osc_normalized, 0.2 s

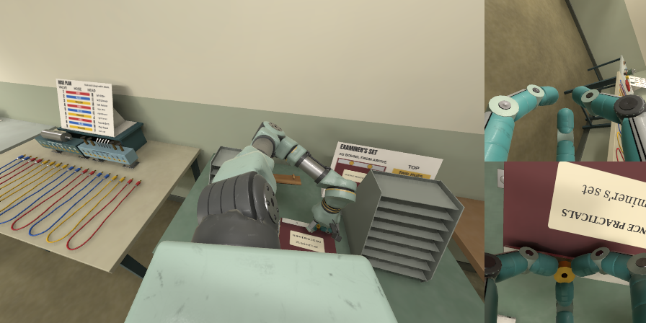R -252 -413 92, -1 0 -100, 88 -47 -1, 15, tips 0 -16 131, 13 7 131, -13 7 132. L 461 287 162, 94 0 -34, 34 0 94, 17, tips 0 17 147, 14 -9 147, -15 -8 147. Base. Head -86 42. Camera 27 -85 726, 5 -74 -67, -100 -7 0

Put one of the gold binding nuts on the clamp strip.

[0.004, 0.002, -0.005, 0.000, 0.000, 0.000, 0.99, 0.000, 0.000, 0.000, 0.000, 0.000, 0.000, 0.000, 0.000, 0.000, 0.000, 0.000, 0.000, 0.000, 0.000, 0.000, 0.76, 0.000, 0.000, 0.000, 0.000, 0.000, 0.000, 0.000, 0.000, 0.000, 0.000, 0.000, 0.000, 0.000, 0.000]
